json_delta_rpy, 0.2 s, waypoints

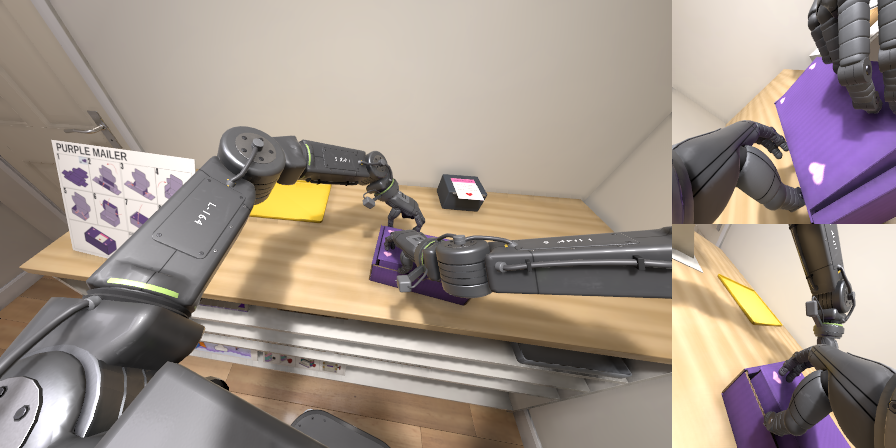R 473 18 91, 18 13 -97, 78 58 22, 47, tips 11 12 104, 20 71 105, 5 71 106, -9 34 56, -18 33 50. L 609 16 60, -2 -11 -99, -15 98 -11, 49, tips 16 -8 105, 21 -71 105, 5 -70 106, -8 -34 56, -18 -33 50. Base. Camera 131 31 508, 67 26 -70, 37 -93 0

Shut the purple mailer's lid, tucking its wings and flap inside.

{"right": {"position": {"x": -4.5, "y": -0.3, "z": -11.3}, "rotation": {"roll": -2.9, "pitch": 3.6, "yaw": -3.3}, "grip": 0.57, "thumb": {"thumb_x": 1.5, "thumb_y": -1.5, "thumb_z": 0.0}, "index": {"index_x": -0.2, "index_y": -2.6, "index_z": 0.0}, "middle": {"middle_x": 1.0, "middle_y": -2.2, "middle_z": -1.0}, "ring": {"ring_x": 0.0, "ring_y": -1.0, "ring_z": -0.9}, "little": {"little_x": 0.4, "little_y": 0.1, "little_z": -0.7}}, "left": {"position": {"x": 0.3, "y": -0.2, "z": 0.1}, "rotation": {"roll": 0.0, "pitch": -0.1, "yaw": 0.1}, "thumb": {"thumb_x": -3.1, "thumb_y": 0.1, "thumb_z": 0.0}, "index": {"index_x": -0.6, "index_y": -0.1, "index_z": -0.1}, "middle": {"middle_x": 0.0, "middle_y": -0.1, "middle_z": 0.0}, "ring": {"ring_x": 0.0, "ring_y": 0.0, "ring_z": 0.1}, "little": {"little_x": 0.2, "little_y": 0.0, "little_z": 0.1}}}
